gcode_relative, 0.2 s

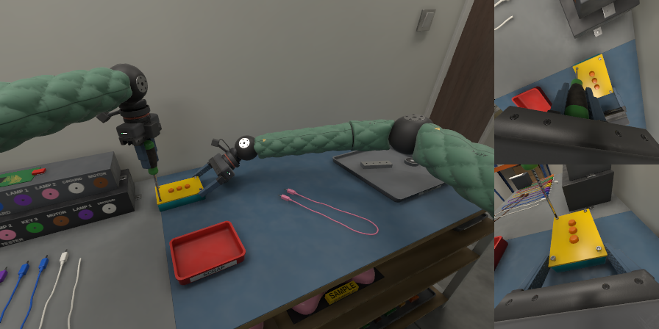R 912 24 32, 14 87 -47, 99 -15 0, 100. L 891 156 180, -1 0 -100, 70 -72 0, 29. Base. Camera 267 210 487, 74 -44 -51, -53 -85 -4

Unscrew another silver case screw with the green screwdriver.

T1 G91 G1 X0.0 Y-0.4 Z0.0 A0.0 B0.0 C0.0 S87.6
T2 G91 G1 X1.1 Y-0.2 Z0.2 A-0.2 B-0.4 C21.9 S10.4
